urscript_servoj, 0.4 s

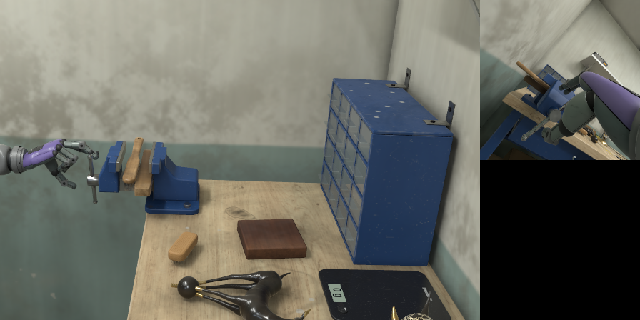R joints -45 81 79 -92 -90 99, 614 239 948, 58 -58 -57, 40 -40 82, 85, tips 15 -3 122, 24 97 121, 6 97 123, -9 32 79, -18 32 71. Torso joints 563. Camera -183 -943 1554, 71 60 -37, 67 -74 6
servoj([-0.7807, 1.4079, 0.079, -1.6108, -1.5697, 1.7337])
rq_move(22)
set_thumb([0.015, -0.003, 0.122])
set_index([0.024, 0.097, 0.121])
set_middle([0.006, 0.097, 0.123])
set_ring([-0.009, 0.032, 0.079])
set_little([-0.018, 0.032, 0.071])
set_torso([0.563])

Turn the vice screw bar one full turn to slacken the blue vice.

servoj([-0.7785, 1.3606, 0.037, -1.6029, -1.5704, 1.7801])
set_little([-0.018, 0.033, 0.071])
